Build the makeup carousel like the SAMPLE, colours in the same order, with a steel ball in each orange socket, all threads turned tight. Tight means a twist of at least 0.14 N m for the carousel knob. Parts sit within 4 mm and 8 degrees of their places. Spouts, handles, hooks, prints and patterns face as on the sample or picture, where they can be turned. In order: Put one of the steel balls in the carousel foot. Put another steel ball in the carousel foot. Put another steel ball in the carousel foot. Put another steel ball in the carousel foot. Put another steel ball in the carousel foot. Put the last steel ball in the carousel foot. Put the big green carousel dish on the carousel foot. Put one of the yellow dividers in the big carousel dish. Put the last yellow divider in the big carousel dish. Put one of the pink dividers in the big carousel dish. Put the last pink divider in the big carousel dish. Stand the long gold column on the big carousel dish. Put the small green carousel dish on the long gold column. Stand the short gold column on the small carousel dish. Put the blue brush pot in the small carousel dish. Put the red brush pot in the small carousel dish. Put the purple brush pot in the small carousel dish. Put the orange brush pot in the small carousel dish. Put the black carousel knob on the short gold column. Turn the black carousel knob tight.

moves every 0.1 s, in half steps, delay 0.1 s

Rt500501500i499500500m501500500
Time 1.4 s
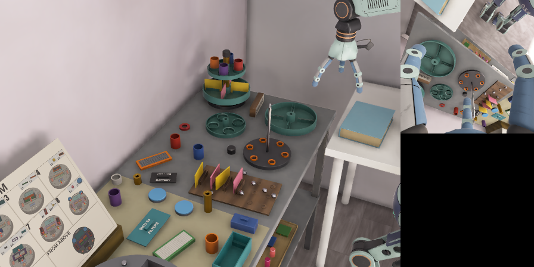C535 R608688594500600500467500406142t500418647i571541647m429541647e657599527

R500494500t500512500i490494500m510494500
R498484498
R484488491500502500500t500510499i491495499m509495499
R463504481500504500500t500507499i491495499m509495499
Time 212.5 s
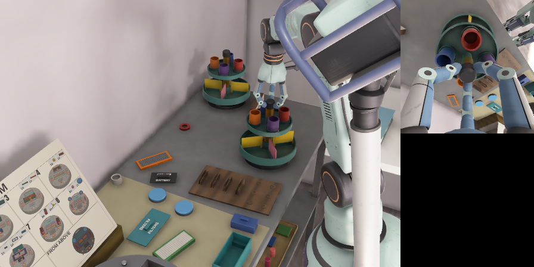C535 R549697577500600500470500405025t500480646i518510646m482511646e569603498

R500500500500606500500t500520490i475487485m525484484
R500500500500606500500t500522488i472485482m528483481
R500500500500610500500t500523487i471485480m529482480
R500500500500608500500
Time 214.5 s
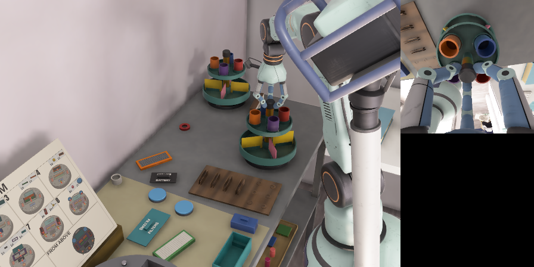C535 R549698577500600500596500529024t500480646i518510646m482510646e568604499

R502500500500610500500
R500500500500606500500
R500500500500608500500
R500500500500610500500
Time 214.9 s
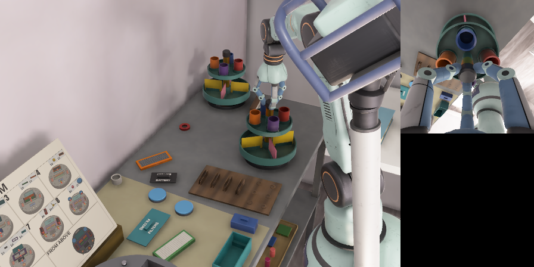C535 R549698577500600500587500450024t500480646i518510646m482510646e569603499

R500500500500584500500
R500500500500540498500
Rt500521490i474487484m526483483
R500500500500500500500t500516493i480490489m520486488
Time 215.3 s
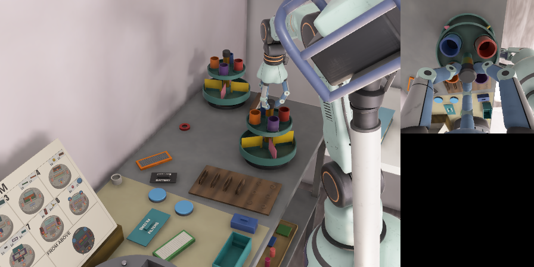C535 R549698577500600500544500410024t500481646i518510646m482510646e569603499

hold
Rt500509497i489494495m511493495
R500498500t500501500i499500500m501500500
R500498500500496500500t500498500i502501500m499501500
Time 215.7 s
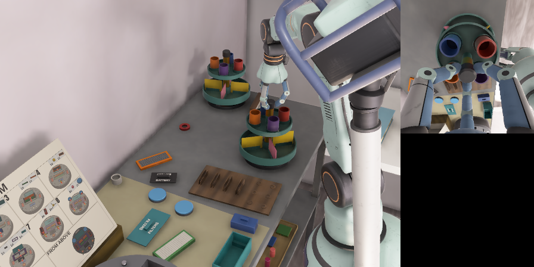C535 R549697577500600500544500410026t500480647i518510646m481510647e569603499

R500500500500490500500t500497499i503502499m497502499
R500500500500466500500t500494499i505503499m496503499
R500500500500428500500t500494499i505503500m495503499
R500500500500402500500t500496500i503502501m497502500
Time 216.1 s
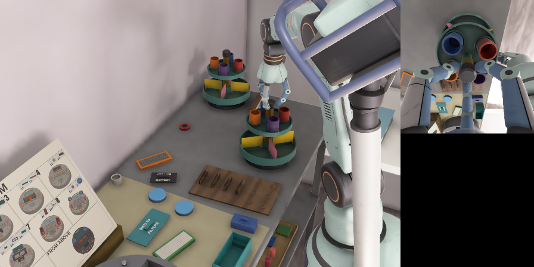C535 R549697577500600500561500420035t500475646i522513645m478513646e569603498

R500500500500392500500
R500500500500392500500t500500501
R500500500500394500500
R500500500500394500500
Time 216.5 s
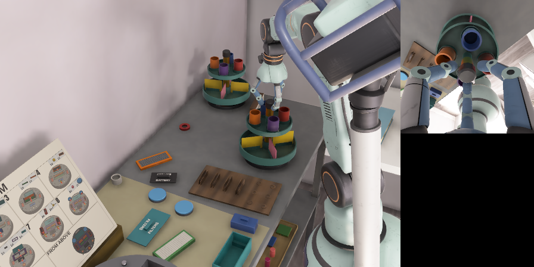C535 R549697577500600500599500488040t500472646i524514646m476514646e569603499

R500500500500394500500
R500500500500392500500
R500500500500394500500
R500500500500392500500
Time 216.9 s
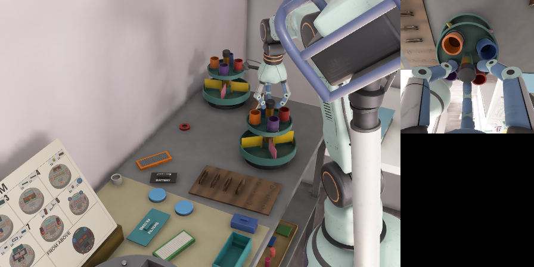C535 R549697577500600500577500564040t500472647i524514646m476514646e569603499

R500500500500394500500
R500500500500394500500
R500500500500392500500
R500500500500394500500
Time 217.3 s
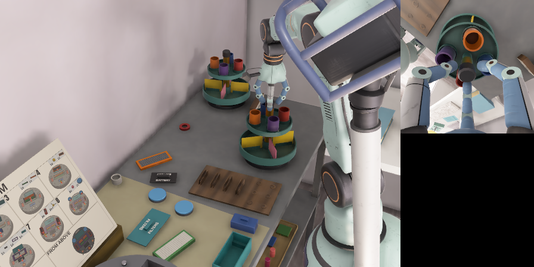C535 R549697577500600500506500600040t500472647i524514646m476514646e569603498

R500500500500394500500
R500500500500392500500
R500500500500394500500
R500500500500394498500
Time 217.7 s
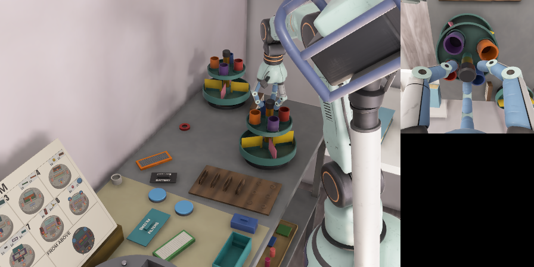C535 R549697577500600500432500573040t500472647i524514646m476514646e569603498

R500500500500392498500
R500500500500394500500
R500500500500394500500
R500500500500392500500
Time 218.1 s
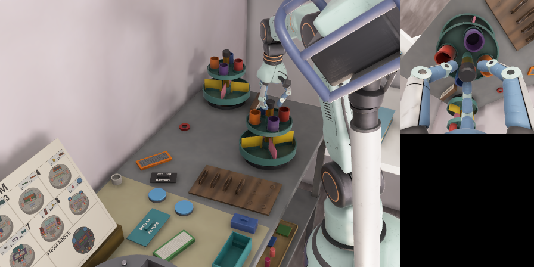C535 R549697577500600500400500501040t500472647i524514646m476514646e569603498

R500500500500394500500
R500500500500394500500
R500500500500394500500
R500500500500394500500
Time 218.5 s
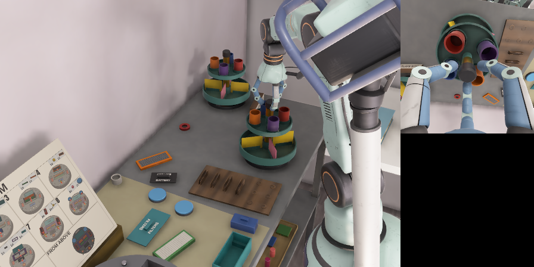C535 R549697577500600500430500428040t500472647i524514646m476514646e569603498

R500500500500394500500
R500500500500418500500
R500500500500460500500
R500500498500490500500
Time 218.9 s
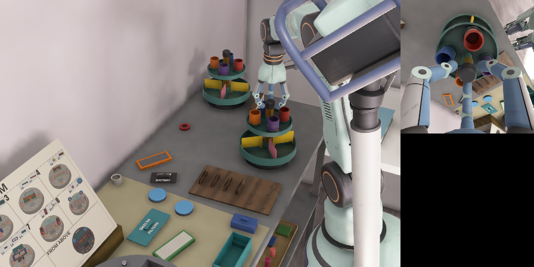C535 R549697577500600500490500401040t500472647i524514646m476514646e569603499

hold
R500500500
Rt500505500i496497500m503498501
hold
Rt500505500m504498500
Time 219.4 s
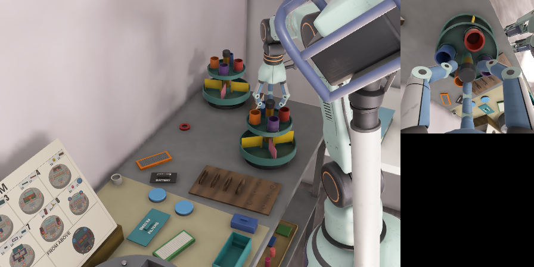C535 R549697577500600500491500400038t500473647i524514646m476514646e569603498

Rt500505500i496498500m505497500
Rt500505500i496498500m505497500
Rt500500499i496498500m505497500
Rt500506497i494497497m506497497
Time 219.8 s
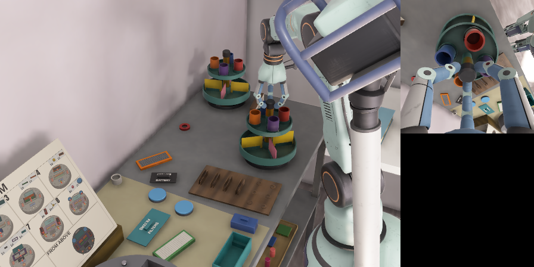C535 R549697577500600500491500400028t500479647i519511647m481511647e569603498

Rt500515493i483490491m517490490
Rt500524488i473485482m527485482
Rt500525487i471483480m529483480
R500498500500524500500
R500498500500566500500
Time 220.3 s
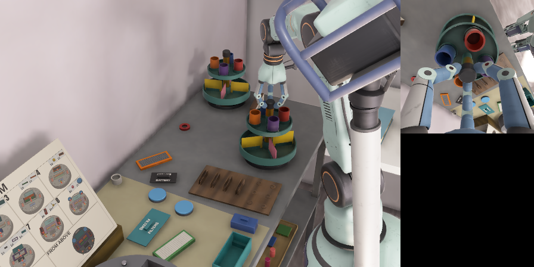C535 R549698577500600500491500400024t500480646i518511646m482511646e569603499

R500498500500596500500
R500498498500604500500
R500498498500608500500
R500498500500606500500
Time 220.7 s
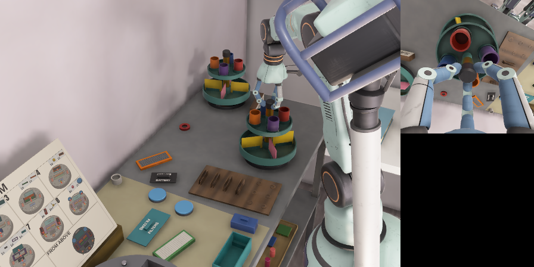C535 R549698577500600500434500425024t500480646i518510646m483511646e569603498

R500498500500606500500
R500498500500606500500
R500500500500608500500
R500500500500606500500
